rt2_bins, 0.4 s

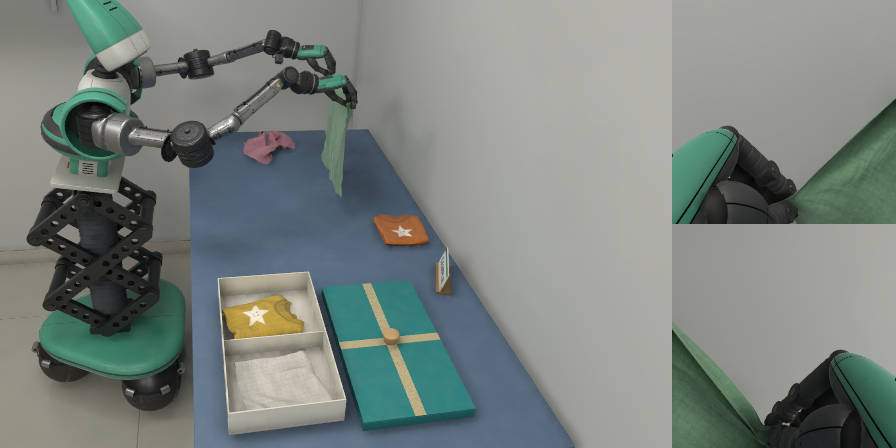R 770 -170 366, 62 0 -79, 76 26 60, 0, tips 15 43 125, 22 53 126, 2 47 125, -13 47 122, -28 49 109. L 768 110 365, 61 0 -79, -77 25 -59, 0, tips 15 -47 122, 22 -51 126, 5 -45 124, -12 -47 122, -28 -49 109. Base. Camera 356 -1834 990, 20 83 -52, 98 -19 7

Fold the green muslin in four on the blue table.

0 128 128 128 128 128 128 255 128 128 128 128 128 128 128 128 128 128 128 128 128 128 128 128 128 128 128 128 128 255 128 128 128 128 128 128 128 128 128 128 128 128 128 128 128 128 128 128
